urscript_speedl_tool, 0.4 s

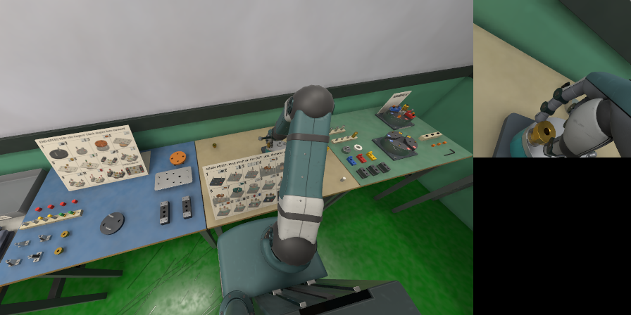R 202 722 654, 0 100 0, 13 0 99, 2, tips 1 34 124, 29 58 125, 7 45 69. Base. Camera 818, 0 80 60, 100 0 0

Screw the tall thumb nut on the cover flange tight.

speedl(in_tool([0.000, 0.000, 0.000, 0.00, 0.00, 0.00]), a=5)
rq_move(255)
set_thumb([0.000, 0.000, 0.000])
set_index([-0.002, 0.003, 0.001])
set_middle([0.000, 0.000, 0.000])
set_base([0.000, 0.000, 0.000])
